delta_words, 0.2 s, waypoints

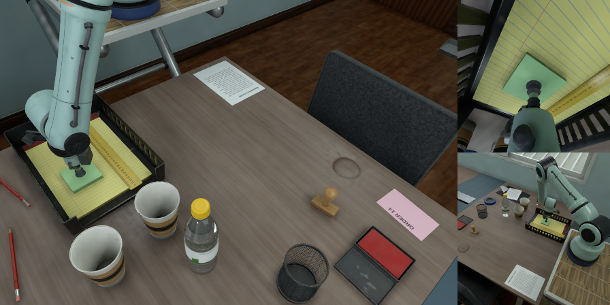R -334 655 499, 0 100 0, -4 0 100, 40. Camera 673, 4 74 67, 100 -5 0

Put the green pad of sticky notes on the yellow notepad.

R up 30 tipaway 0
